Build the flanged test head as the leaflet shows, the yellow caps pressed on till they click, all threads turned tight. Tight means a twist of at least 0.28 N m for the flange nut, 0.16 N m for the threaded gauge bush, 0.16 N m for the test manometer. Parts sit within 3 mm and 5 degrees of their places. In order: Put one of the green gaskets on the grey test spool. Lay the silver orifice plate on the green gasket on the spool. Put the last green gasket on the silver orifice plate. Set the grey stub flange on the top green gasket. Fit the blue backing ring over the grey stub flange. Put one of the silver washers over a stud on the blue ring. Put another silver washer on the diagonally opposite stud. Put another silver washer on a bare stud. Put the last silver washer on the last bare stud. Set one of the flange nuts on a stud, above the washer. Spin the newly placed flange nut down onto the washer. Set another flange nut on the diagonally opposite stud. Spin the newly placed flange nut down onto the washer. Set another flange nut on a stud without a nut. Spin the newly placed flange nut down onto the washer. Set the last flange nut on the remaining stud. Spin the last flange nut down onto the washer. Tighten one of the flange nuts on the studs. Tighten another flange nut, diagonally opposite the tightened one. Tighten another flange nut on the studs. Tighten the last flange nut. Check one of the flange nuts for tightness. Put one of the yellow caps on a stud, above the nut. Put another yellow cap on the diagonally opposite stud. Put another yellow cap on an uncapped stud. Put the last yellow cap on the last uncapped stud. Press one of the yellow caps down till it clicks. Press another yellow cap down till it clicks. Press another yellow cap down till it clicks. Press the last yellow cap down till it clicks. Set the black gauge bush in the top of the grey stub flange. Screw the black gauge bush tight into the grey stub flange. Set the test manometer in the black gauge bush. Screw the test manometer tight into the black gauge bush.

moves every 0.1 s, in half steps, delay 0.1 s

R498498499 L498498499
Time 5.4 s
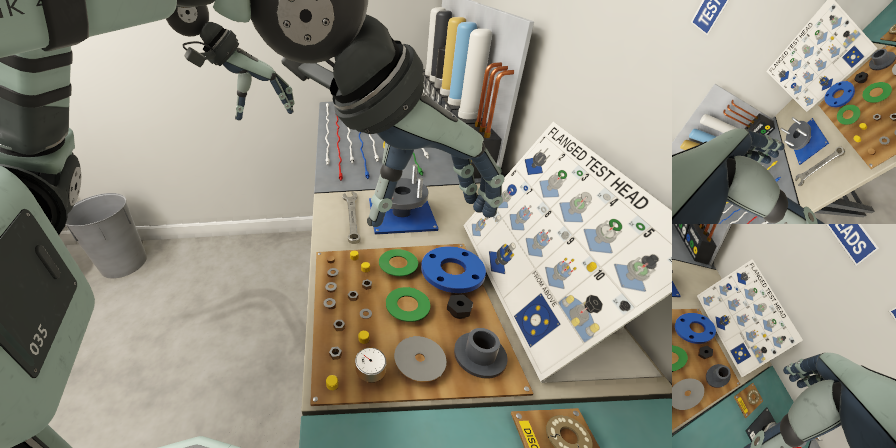C536 R517548323500600500597500525081t513490603i518589604m503590605r489590602e451497263 L461560429500600500403500475081t513510603i518411604m503411605r489410602e419494366

R498494499 L498492499
R497480497e502484501 L498480499e502482501
R497462497e502466501 L497462497e502466501
R497452497e501456503 L497452497e502456501
R496454499e500458504 L496452499e502458501
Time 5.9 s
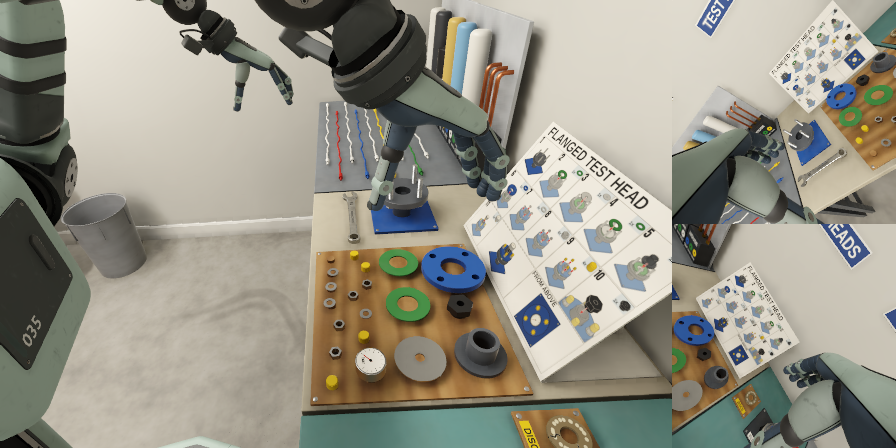C536 R517541323500600500597500525081t513490603i518589604m503590605r489590602e450491263 L460553429500600500403500475081t513510603i518411604m503411605r489410602e418488366

R498458499e503460503 L498458499e504460501
R498472499e506468500 L498474499e506468502
hold
hold
R499500497
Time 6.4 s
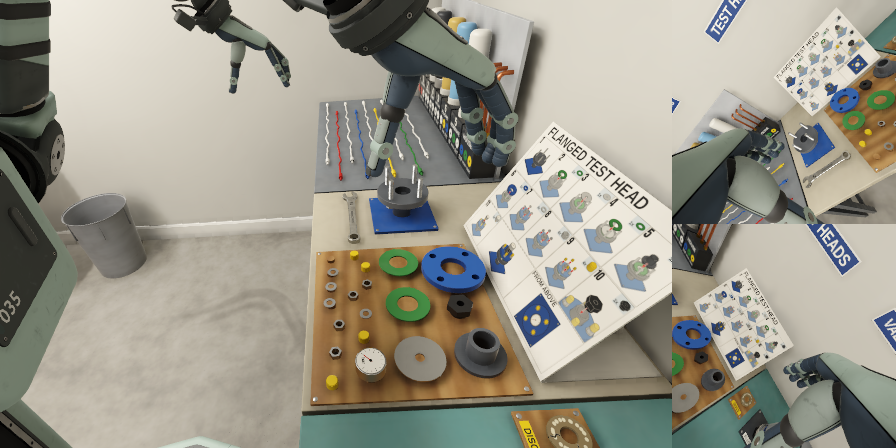C536 R517536323500600500597500525081t513490603i518589604m503590605r489590602e451484263 L461548429499600500403499475081t513510603i518411604m503411605r489410602e419481366

hold
hold
B501502498
B505509490
B512520478
B519532466
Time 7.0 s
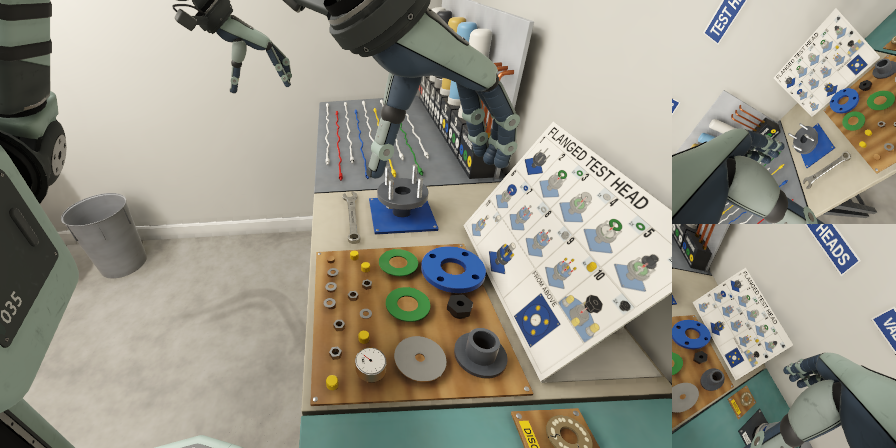C536 R518535322500600501597500523081t513490603i518589604m503590605r489590602e450484265 L463547429500600501403500477081t513510603i518411604m503411605r489410602e422481369

B525542456
B530549449
B533553444
B533553443
B531551445
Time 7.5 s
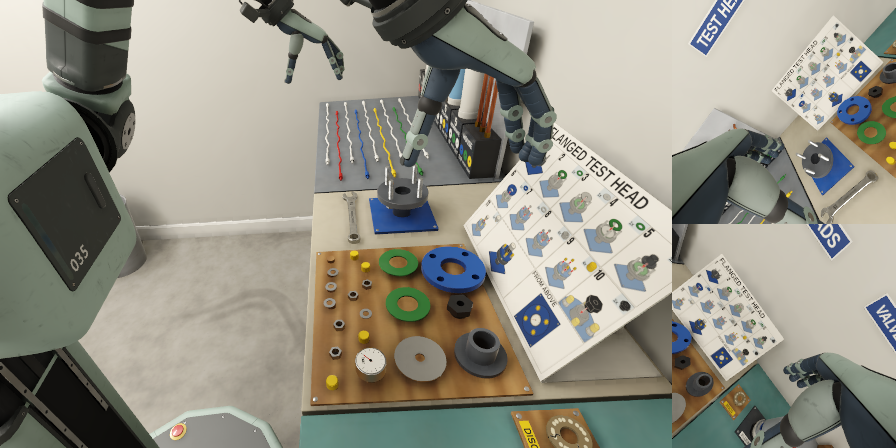C536 R528536326500600500600500506081t513490603i518589604m503590605r489590602e451484281 L493548441499600500400499495081t513510603i518411604m503411605r489410602e442481389

B528545451
B523538459
B517528469
B510517482
hold
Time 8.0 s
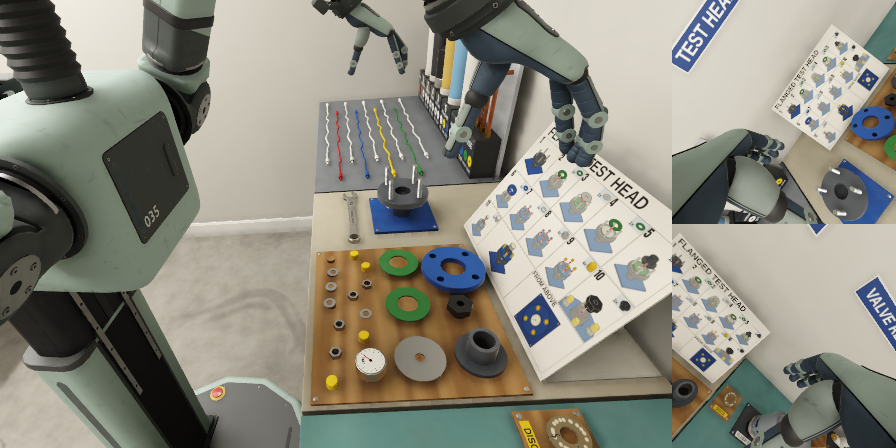C536 R536536326500600500600500490081t513490603i518589604m503590605r489590602e452484292 L519548445499600500401499510081t513510603i518411604m503411605r489410602e458481399

hold
hold
hold
hold
hold
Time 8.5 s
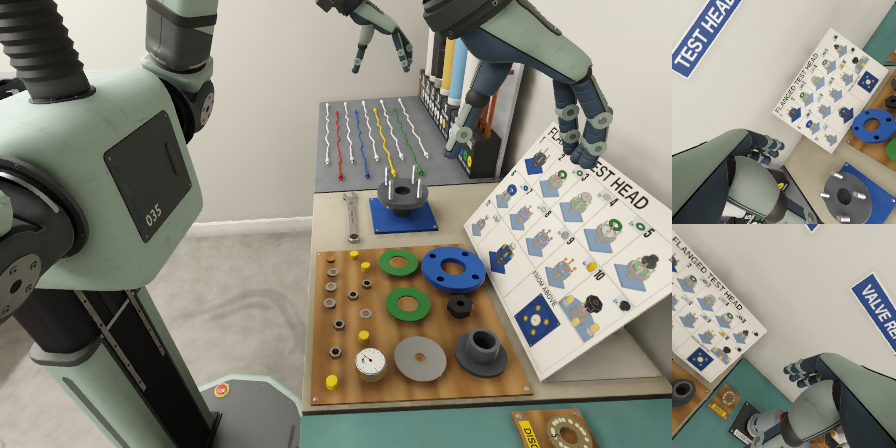C536 R535535325500600501599500490081t513490603i518589604m503590605r489590602e452484292 L519547444500600501401500510081t513510603i518411604m503411605r489410602e458481400

hold
hold
hold
hold
R498500499 Li499500500m500511500r500504501
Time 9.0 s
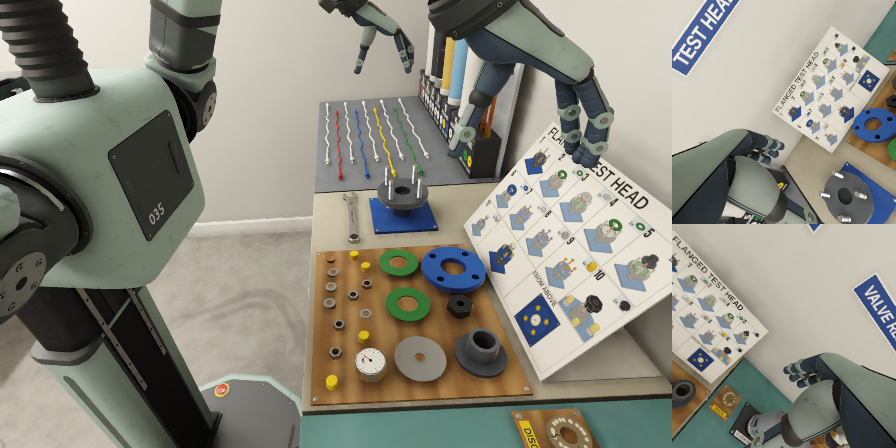C536 R536535325500600500599500490081t513490603i518589604m503590605r489590602e452484292 L519548445500600500401500510081t513510603i518411604m503411605r489410602e458481400

L500500500i497500500m500533492r500524499
Li496500500m501548473r501551481
Li496500500m502541461r502551460
Lm502522465r503532456
Lr502509470
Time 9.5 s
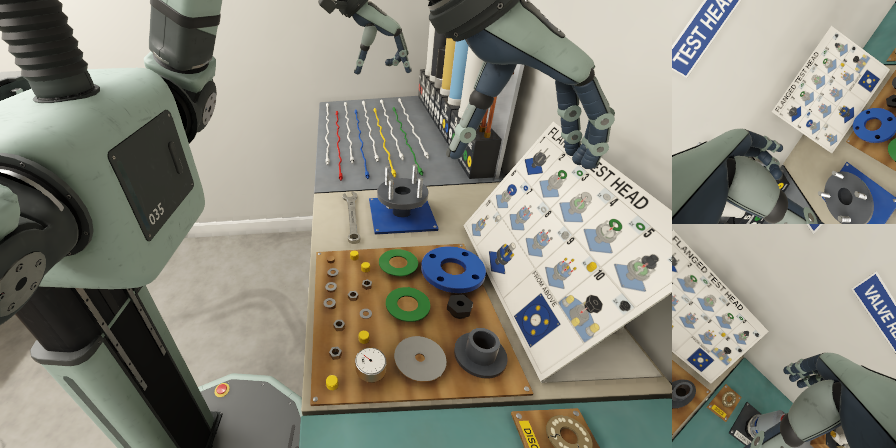C536 R536536326500600500599500490081t513490603i518589604m503590605r489590602e452484292 L520548445500600500401500510062t513510603i514411604m505461575r491464577e459481400

hold
Lr500500496
L497506497t500498501i500503501r500500498
L496522488t500494501i500506501
L496544479501502498500t500492500i500509496
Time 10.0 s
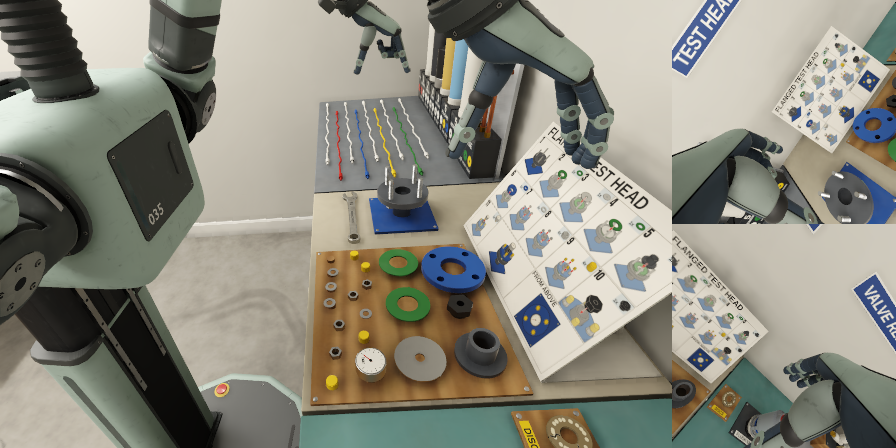C536 R536536326500600500599500490081t513490603i518589604m503590605r489590602e452484292 L519549444500600500401500510058t513510603i513414605m505464563r492466556e459482399

L496570468499504497500t500489496i500510492
L495588459499504497500t500490494i500508489
L494596455501504498500t500493494i500507488
L494598455501504498500i500508493
L494598457499504497500i501509496e532520506
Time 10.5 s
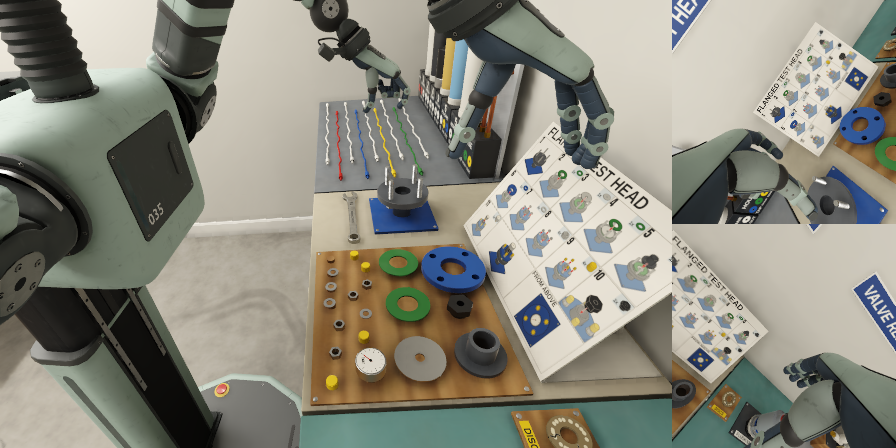C536 R536536326500600500599500490081t513490603i518589604m503590605r489590602e452484292 L519570434501600500401501514030t517490604i513429594m505464563r492466555e468488394

L493598454499504497500t498506491i500504499e530514523
L493598454499504497500t499502488i500503499e536518529
L494598457499504497500t500496491i500502500e549534522
L494598455500506496500t500491494
L495598453t500494499i500501500
